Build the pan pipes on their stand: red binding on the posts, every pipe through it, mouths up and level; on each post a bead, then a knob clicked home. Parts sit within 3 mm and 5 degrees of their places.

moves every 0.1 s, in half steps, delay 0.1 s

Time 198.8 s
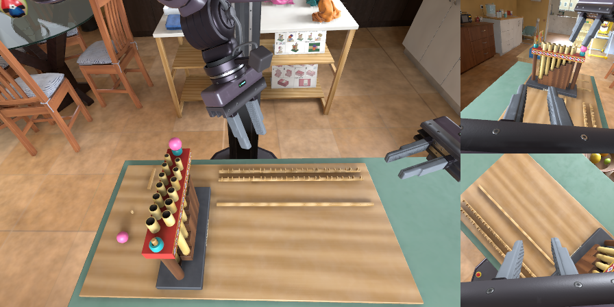C549 R504588337532591472434500425038e414524385 L567592323404518477476500597028e617539412

hold
hold
R478506497500502500506
R449512491500504500500
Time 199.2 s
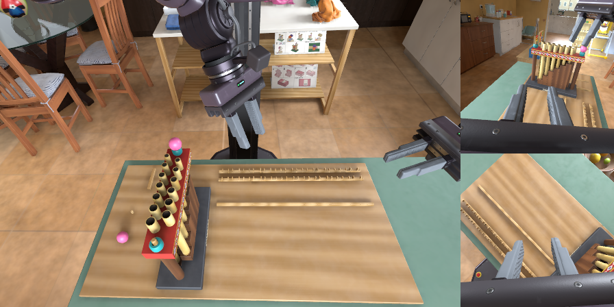C549 R504588337532591472434500425038e413524386 L567592323404518477476500597028e617539412

R409514485500508500500
R379512479500512500500
R368510473500514500500
R368512471500514500500
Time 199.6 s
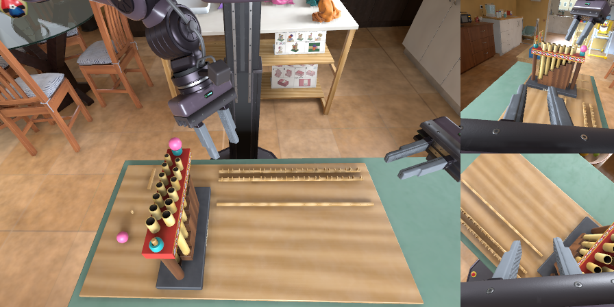C549 R483592333529591470429500430044e398524395 L567592323404518477476500597028e617539412

R368518473500512500500
R370524473500512500500
R372536473500512500500
R374546475500512500500
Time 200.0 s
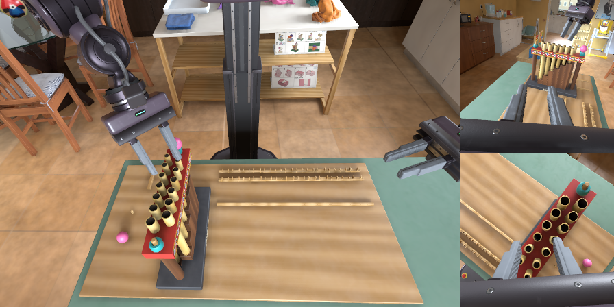C549 R454596326526591468422500437044e387525406 L567592323404518477476500597028e617539412

R380560477500512500500
R391576478500514500500
R407592481498512500500
R421604484498510500500e512530495
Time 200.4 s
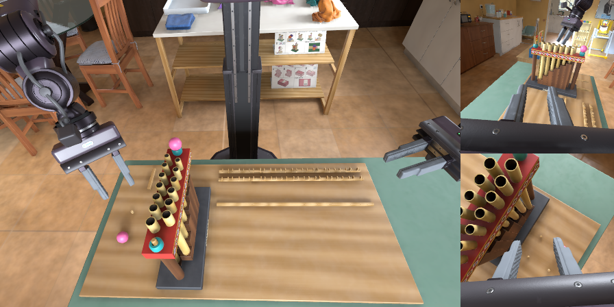C549 R431609321524591466417501444044e384527411 L567592323404518477476500597028e617539412

R443618489500510500500e525536483
R461622492498508500500
R478616497
R490600501
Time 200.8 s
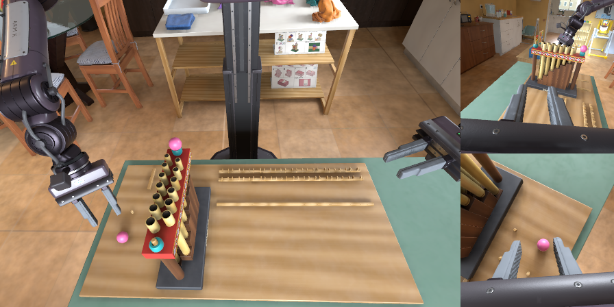C549 R416638318521591464414500450044e390538408 L567592323404518477476500597028e617539412

R500568502
R502536502
R502512502
hold
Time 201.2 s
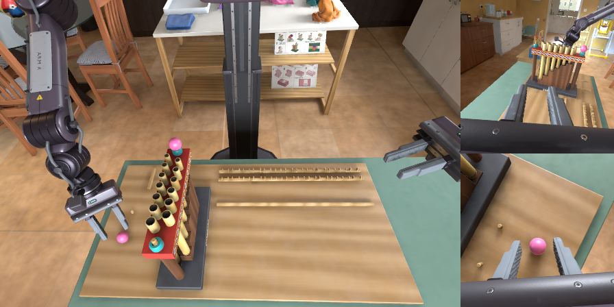C549 R415651318521591463414500450044e395544406 L567592323404518477476500597028e617539412

hold
hold
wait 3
R502498504
hold
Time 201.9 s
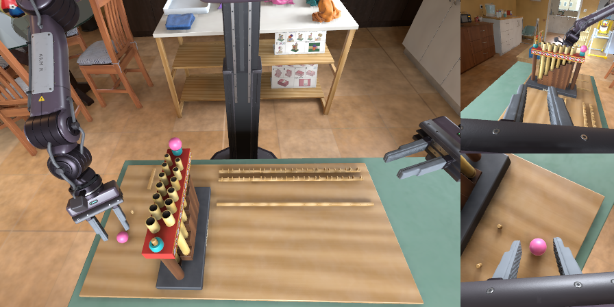C549 R416651318521591463414500450044e395544406 L567592323404518477476500597028e617539412

hold
hold
R498514502500502502500
R496530504
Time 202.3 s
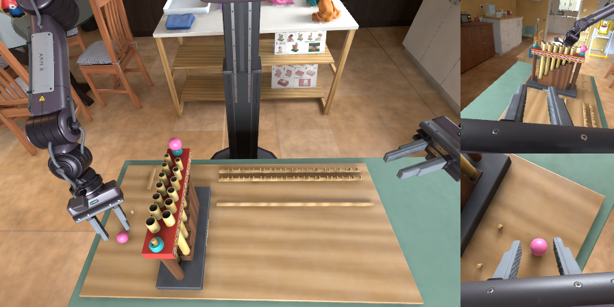C549 R416651318521591463414500450044e395544406 L567592323404518477476500597028e617539412

R498540504
R498542502500500500500
R498532504
R500518504
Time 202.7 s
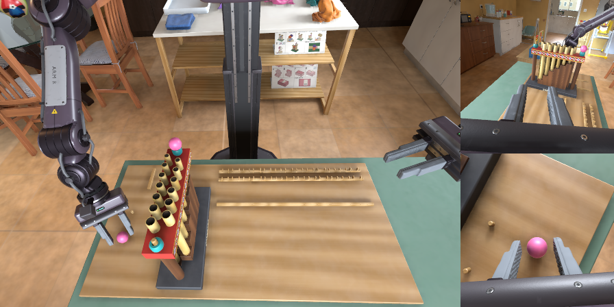C549 R415661318520591464413499450044e401549403 L567592323404518477476500597028e617539412

hold
hold
R498498502500500500460
R498498502500500500460
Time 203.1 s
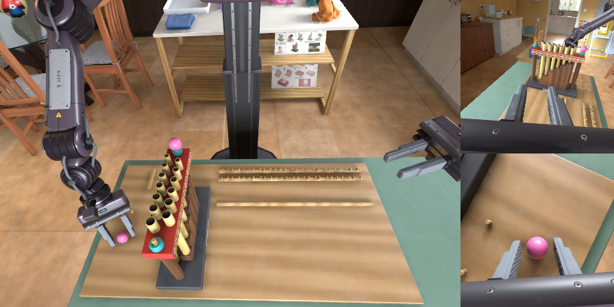C549 R415662318520591464413499450044e402550403 L567592323404518477476500597028e617539412

R500498502500500500460
hold
R500498504500500500464
hold
